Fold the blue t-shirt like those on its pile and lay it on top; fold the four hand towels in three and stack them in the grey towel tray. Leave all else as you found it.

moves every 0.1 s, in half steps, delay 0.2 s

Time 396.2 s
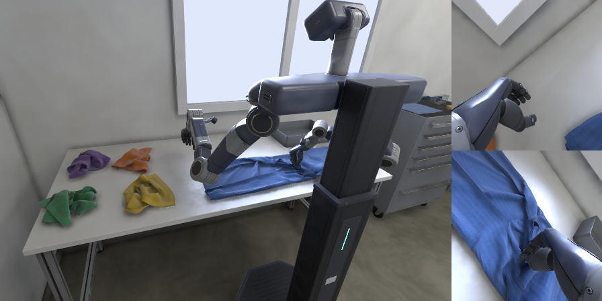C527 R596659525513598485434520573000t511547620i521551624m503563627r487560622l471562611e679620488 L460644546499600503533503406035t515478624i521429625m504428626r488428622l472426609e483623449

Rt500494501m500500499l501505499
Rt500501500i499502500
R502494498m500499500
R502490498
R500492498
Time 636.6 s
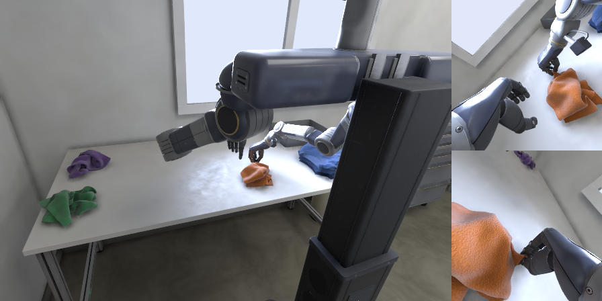C527 R544662541497600501405497531000t516539624i521552626m504549626r487547621l472549610e606599467 L518631502505600501509500400046t515484625i521423625m504423625r488422622l472420609e459584420

R500444494500508504500 L484504482502496490500
R500444494500508504500 L484504482500496488500
R502446496502508502500 L486504482500496488500
R500446494502506502500 L488502484502496490500
R500444494500506504500 L488502484502496490500
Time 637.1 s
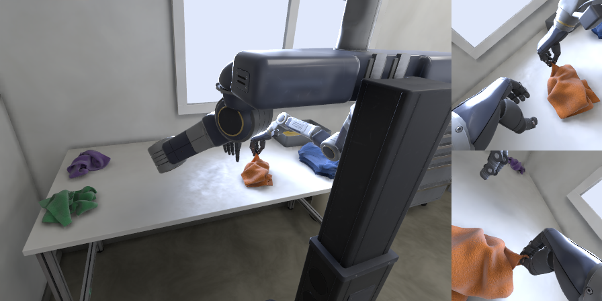C527 R544647540493600502408493538000t516539624i521552626m504549626r487547621l472549610e610601464 L514632497515599502513500401046t515484625i521423625m504423625r488422622l472420609e456588410

R502444494500508504500 L488504484502496488500
R500444494502508504500 L488504484502496488500e492506470
R500446494504508504500 L490504484502496490500
R500446492504510506500e510500498 L490504484502496490500
R502446490504510506500e510500498 L492504484502496490500
